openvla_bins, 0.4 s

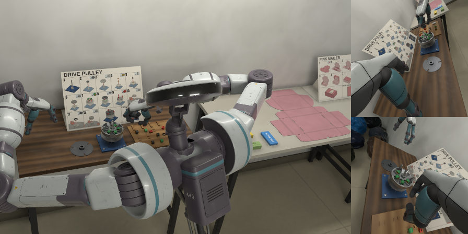R -197 32 1977, -16 74 65, -96 -26 6, 8, tips 24 38 133, 26 79 135, 9 54 92. L -613 36 1808, -14 80 58, -61 40 -69, 119, tips 22 14 152, 30 -129 154, 5 -130 155. Camera 1326, 13 -80 -59

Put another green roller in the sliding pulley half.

191 146 147 129 79 90 17 128 128 128 128 128 128 128 128 128 128 128 128 128 128 128 254 128 128 128 128 128 128 128 128 128
